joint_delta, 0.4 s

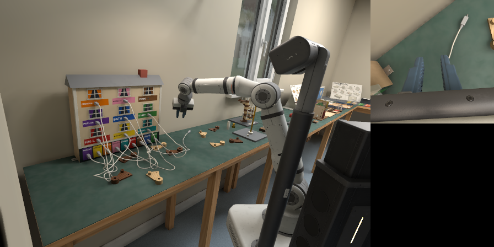R joints -51 21 79 -27 59 56, 529 432 914, 54 4 -84, 7 -100 -1, 24. Torso joints 194. Base. Camera -578 539 1246, 94 -12 -32, -9 -99 9

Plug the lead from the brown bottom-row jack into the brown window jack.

R583575426510550554500 B500500500
